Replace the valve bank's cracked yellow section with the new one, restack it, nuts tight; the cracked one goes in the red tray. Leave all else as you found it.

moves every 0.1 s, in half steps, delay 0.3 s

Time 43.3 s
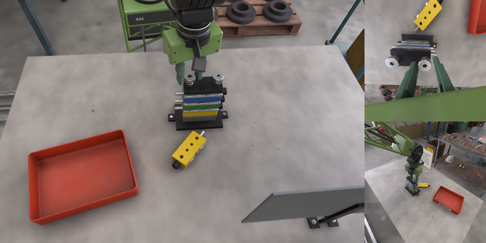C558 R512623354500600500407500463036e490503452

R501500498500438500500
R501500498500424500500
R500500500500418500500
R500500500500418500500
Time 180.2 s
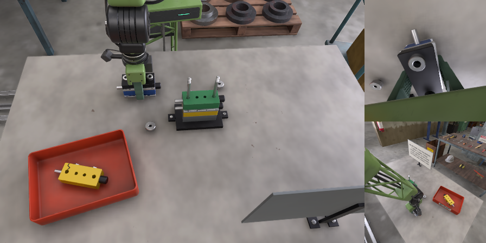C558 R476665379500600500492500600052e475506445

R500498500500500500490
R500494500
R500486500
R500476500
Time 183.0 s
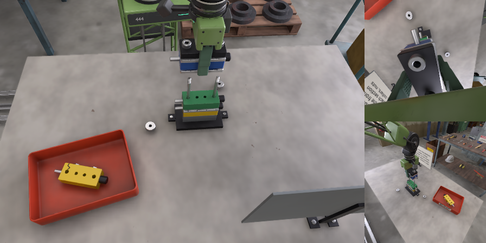C558 R519613356500600500492500600051e492500458

R501512503
R499502502
hold
hold
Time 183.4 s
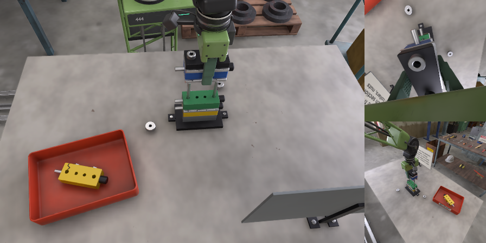C558 R521618355500600500492500600051e494502455

hold
R499496502
R501500503
R501504503
R502504501
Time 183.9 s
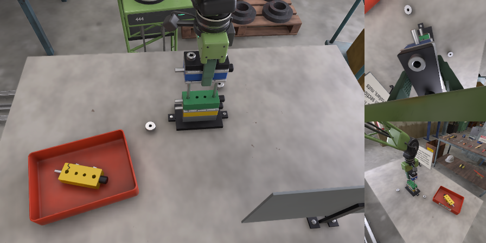C558 R521619355500600500492500600051e494502454

R500504500
R500504500
R499504502
R499504502
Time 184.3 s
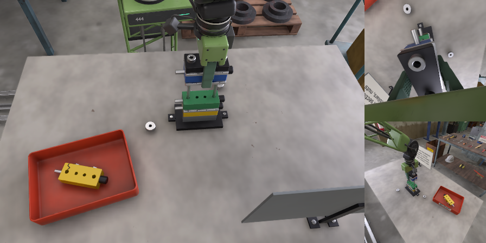C558 R521621355500600500492500600051e494503454

R500504500
R500504500
R500504500
R499504502
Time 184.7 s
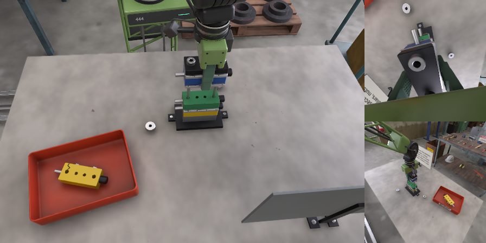C558 R521624355500600500492500600051e495503453

R499504502
R499504502
R500502500
R500504500
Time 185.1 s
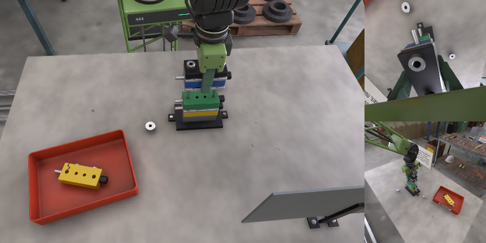C558 R521626355500600500492500600051e495504452

R500504500
R500504500
R500504500
R499504502
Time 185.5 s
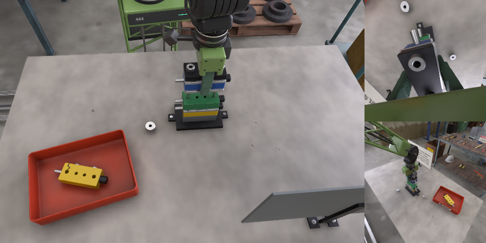C558 R521628355500600500492500600051e495504451

R499504502
R500504500
R500504500
R500504500
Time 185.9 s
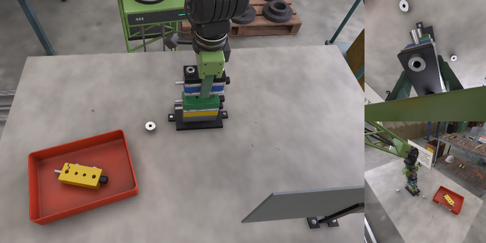C558 R521631355500600500492500600051e495505450

R499504502
R499504502
R499504502
R500504500
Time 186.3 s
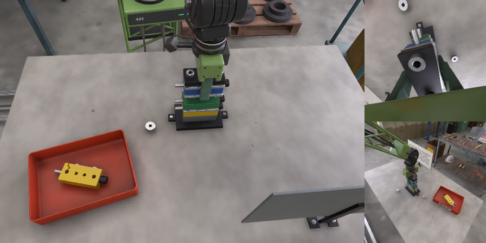C558 R521633355500600500492500600051e496506449

R500504500
R500504500
R500502500
R502502501
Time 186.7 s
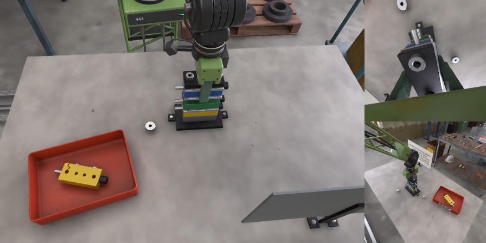C558 R521635355500600500492500600051e496506448

R502504501
R500504500
R499504502
R499504502
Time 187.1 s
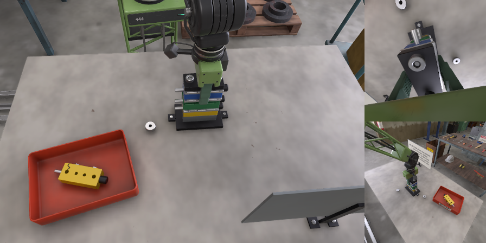C558 R521637355500600500492500600051e496507447

R499502502
hold
hold
hold
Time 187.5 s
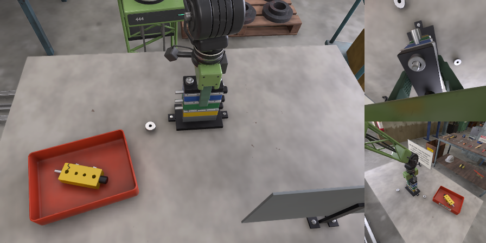C558 R521640355500600500492500600051e497508445

R500494500
R500496500
R500502500
R500502500
hold
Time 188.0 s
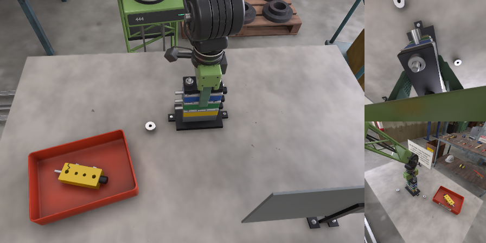C558 R521640355500600500492500600051e497508445

hold
R500502500501500498510
R500500500501500498509
hold
hold
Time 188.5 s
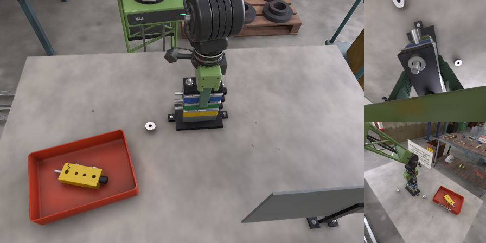C558 R521641355500600500492500600051e497508445

R500492500
R500482500
R499464502
R500448500
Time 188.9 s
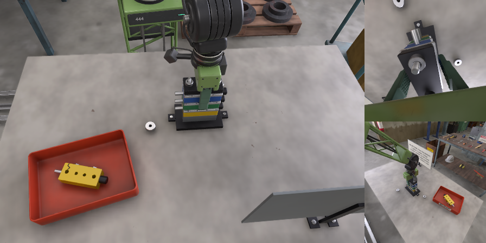C558 R521641355501600500492500600060e497508445

R500438500
R500438500
R496442499502494501500
R491448497500486500500
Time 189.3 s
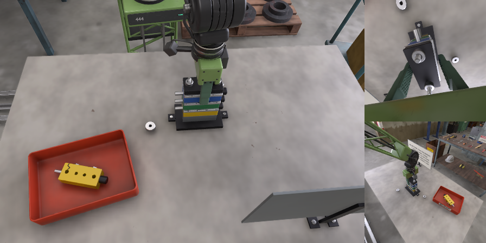C558 R521634355501600500492500600060e496506448

R477466492500482500500
R461486489500480500500
R441508480500476500500
R423520477500472500500
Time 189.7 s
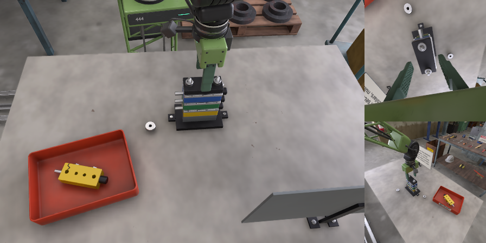C558 R520621355501600500487500599060e494503453

R410530472499468502500
R406538471499464502500
R415552476500462500500
R429570478500462500500
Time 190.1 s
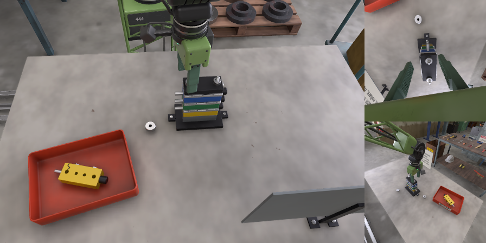C558 R508621351501600500469500595060e488503451

R453586484500462500500
R473590491499464502500
R488586498499470502500
R498570499498476499500
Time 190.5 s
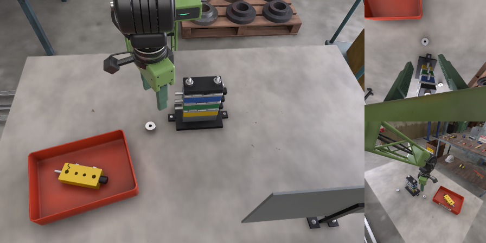C558 R490632346500600500444500583060e481508443

R500550500500484500500
R500528500500490500500
R502514501
hold
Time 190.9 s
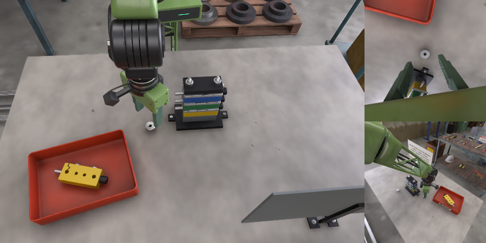C558 R486651344500600500427500568060e480514434

hold
hold
R500506500500500500481
R500514500
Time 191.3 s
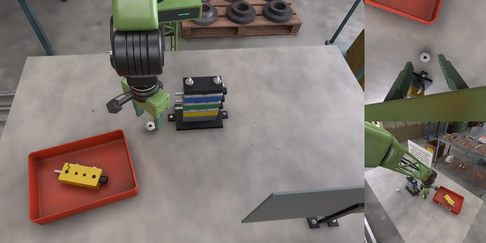C558 R487655344500600500424500564060e480516431

R500526500
R500532500
R500534500
R500528500
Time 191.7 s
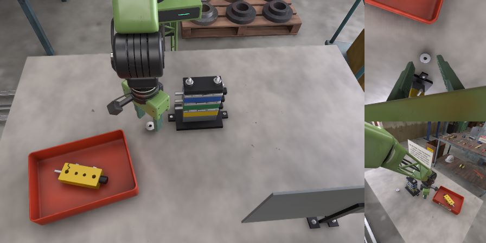C558 R487657344500600500424500564047e480516431

R500520500
R500512500
R500506500
hold
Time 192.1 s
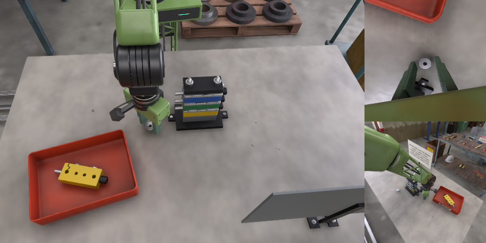C558 R487663345500600500424500564041e480519427

hold
hold
R500500500500500500482
hold
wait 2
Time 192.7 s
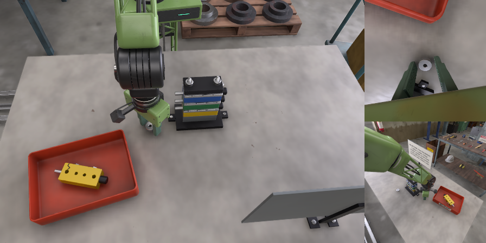C558 R487664344500600500424500564041e480520426

hold
hold
R500494500
R500486500
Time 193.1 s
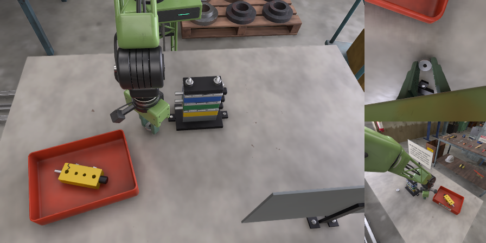C558 R487664344500600500424500564028e480520426

R500470500500496500500
R500452500500490500500
R500430500500484500500
R500412500500478500500
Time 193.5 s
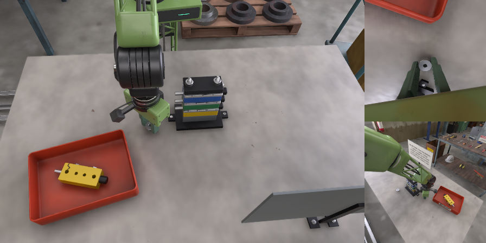C558 R487663344500600500424500564028e480519427

R500402500500472500500
R502398501500470500500
R511398504500468500500
R524400510500466500500
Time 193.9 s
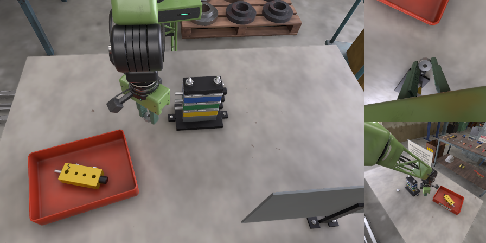C558 R487649344500600500417500555028e480513434

R543412516500466500500
R562426523500466500500
R573444527500468500500
R575460529500472500500
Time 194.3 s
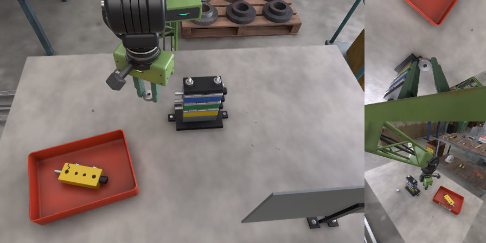C558 R489627345500600500406500534028e480506445

R566478524500478500500
R551492519500482500500
R534508513503484499500
R519524506503484499500
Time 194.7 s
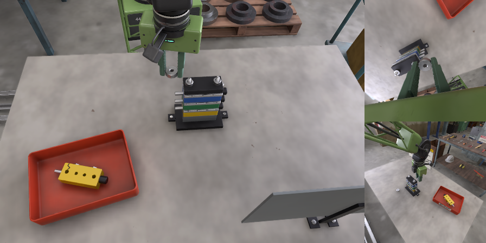C558 R504614351500600500401500511028e486501454

R510530501500488500500
R504526501
R499514502
R498506499
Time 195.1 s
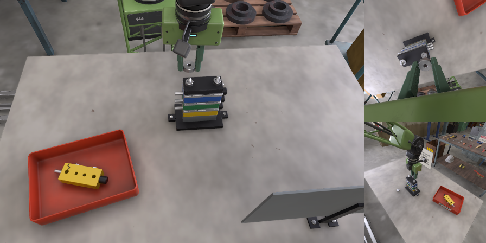C558 R512615354500600500400500498028e490501455

hold
R500500500
hold
R500502500
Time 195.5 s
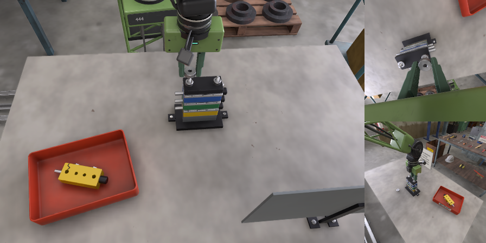C558 R512619354500600500400500495028e490502454

R500508500
R500512500
R500514500
R500514500
R500514500
R500510500
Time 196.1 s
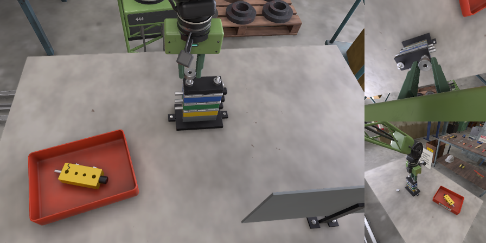C558 R512621354500600500400500495028e490502454

hold
hold
R500504500
hold
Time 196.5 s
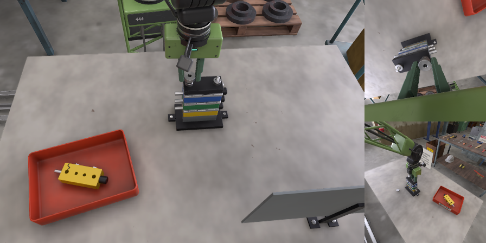C558 R512623354500600500400500495028e491503452

hold
R500506500500512500500
R500506500500526500500
R500506500500550500500
R500506500500572500500
R500506500500582500500
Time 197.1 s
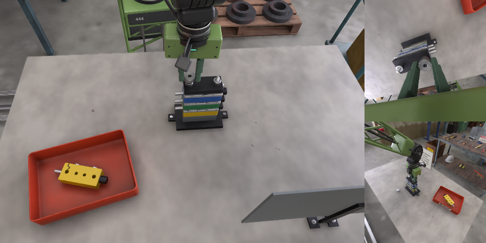C558 R512623354500600500400500501028e491503452

R500506500500582500500
R500506500500582500500
R500506500500584500500
R500506500500584500500
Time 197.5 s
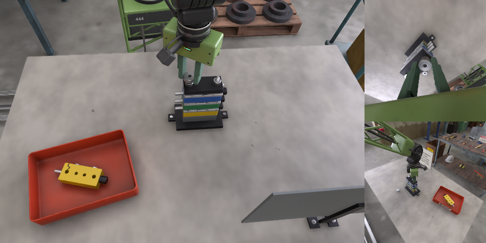C558 R512623354500600500414500551028e491503452

R500506500500584500500
R500506500500584500500
R500506500500582500500
R500506500500582500500
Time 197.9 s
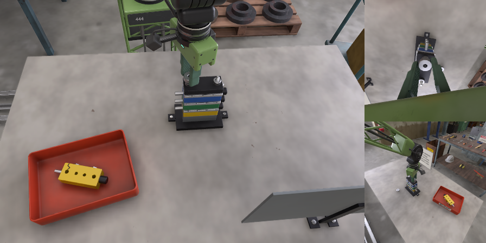C558 R512623354500600500459500591028e491503452

R500506500500584500500
R500506500500584500500
R500506500500584500500
R500506500500584500500
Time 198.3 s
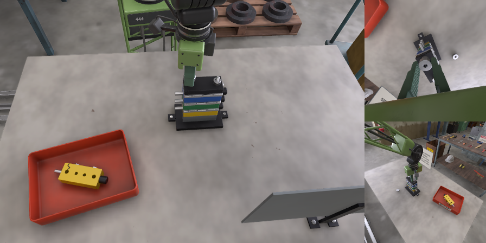C558 R512623354500600500518500598028e491503452

R500506500500584500500
R500506500500582500500
R500506500500582500500
R500506500500584500500
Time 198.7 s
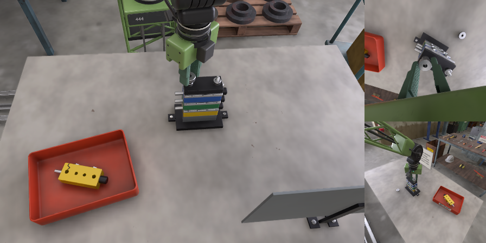C558 R512623354500600500572500569028e491503452

R500506500500584500500
R500506500500584500500
R500506500500584500500
R500506500500584500500
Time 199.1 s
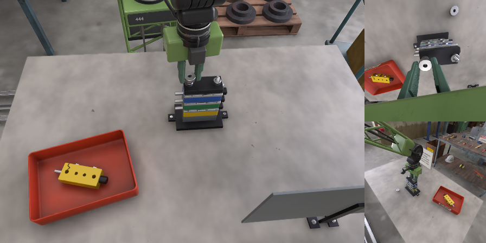C558 R512623354500600500599500515028e491503452

R500506500500582500500
R500506500500582500500
R500506500500584500500
R500506500500584500500
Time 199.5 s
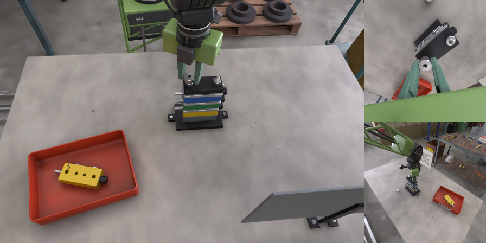C558 R512623354500600500589500455028e490503452

R500506500500584500500
R500506500500584500500
R500506500500584500500
R500506500500582500500
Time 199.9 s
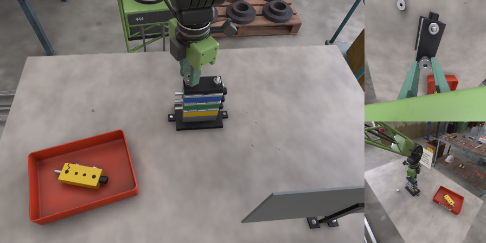C558 R512623354500600500548500412028e490503452

R500506500500582500500
R500506500500584500500
R500506500500584500500
R500506500500584500500
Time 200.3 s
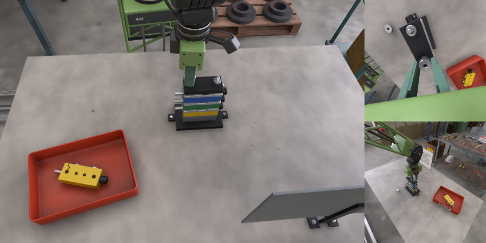C558 R512623354500600500488500401028e490503452

R500506500500584500500
R500506500500584500500
R500506500500578500500
R500506500500548500500
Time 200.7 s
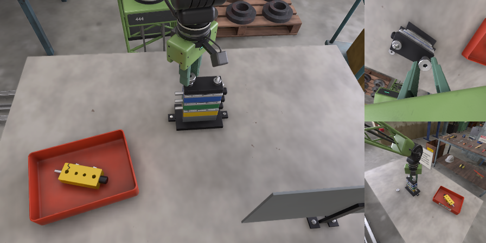C558 R512624354500600500433500426028e491503452

R500506500500518500500
hold
hold
R500502500501488498510
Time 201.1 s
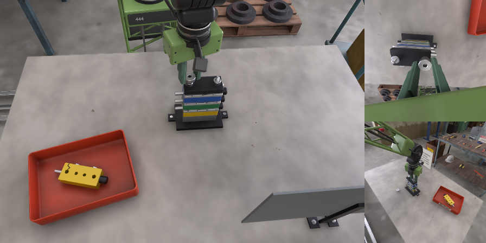C558 R512624354500600500408500462028e491503452

R500498500501474498508
R500498500500450500500
R500498500500430500500
R500500500500420500500
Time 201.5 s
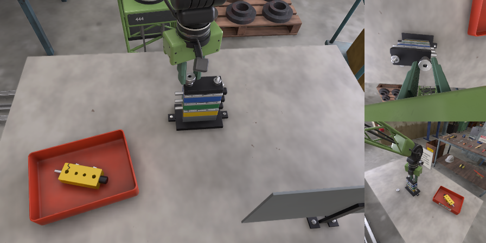C558 R512624354500600500410500457033e491503452

R500500500500418500500
R500500500500418500500
R500500500500418500500
R500500500500418500500
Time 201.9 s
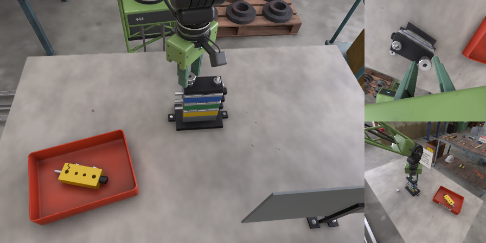C558 R512623354500600500443500418036e490503452

R500500500500418500500
R500500500500418500500
R500500500500418500500
R500500500500418500500
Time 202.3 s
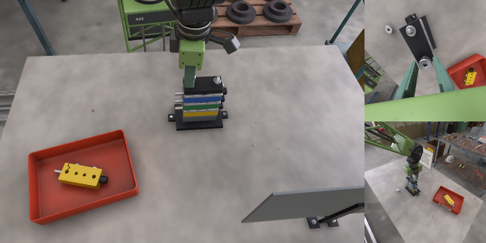C558 R512623354500600500501500400036e490503452

R500500500500418500500
R500500500500418500500
R500500500500418500500
R501502498500418500500
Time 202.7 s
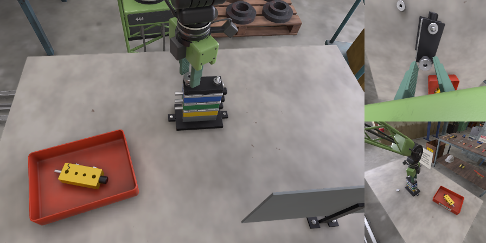C558 R512623354500600500559500419036e490503452

R500500500500418500500
R500500500500418500500
R500500500500418500500
R500500500500418500500
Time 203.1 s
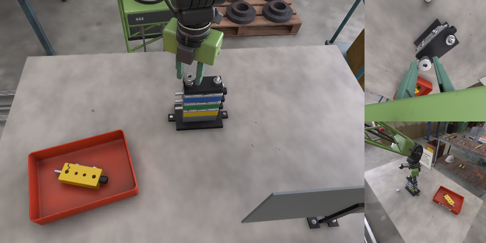C558 R512623354500600500595500468036e491503452

R500500500500418500500
R500500500500418500500
R500502500500418500500
R500500500500418500500
